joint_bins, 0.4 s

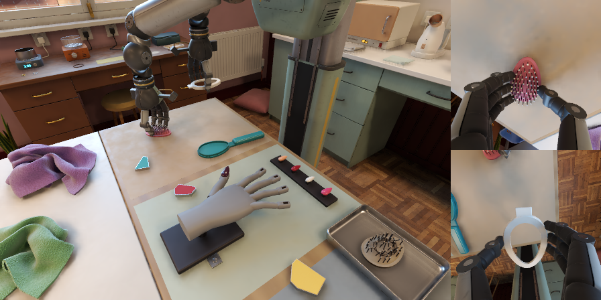R joints 110 24 -113 129 -69 6 -67, 380 -98 928, 0 -2 -100, -18 -98 2, 70, tips 0 -45 145, 23 38 146, 0 43 147, -23 40 147. L joints 92 -16 -123 50 -63 23 21, 584 -90 825, -1 -1 -100, 77 64 -2, 41, tips 0 28 144, 23 -27 146, 0 -30 146, -23 -26 146. Torso joints 725. Base. Camera 792 620 1252, -45 -65 -61, -81 59 -3

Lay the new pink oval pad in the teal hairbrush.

128 128 128 128 128 128 128 110 128 128 128 128 128 128 128 128 128 128 128 128 135 133 135 137 123 126 134 52 128 127 128 128 129 128 128 129 128 128 128 128 128 128 128 128
